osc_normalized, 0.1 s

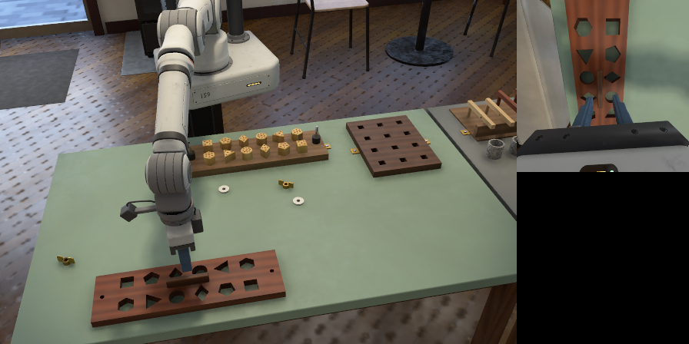R 754 -267 870, -1 0 -100, -99 15 1, 35. Base. Camera 1475 -359 1642, -74 27 -62, 37 93 -4

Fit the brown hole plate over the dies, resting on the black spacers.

[0.008, 0.000, -0.051, 0.009, -0.006, -0.027, 0.37, 0.000, 0.000, 0.000]
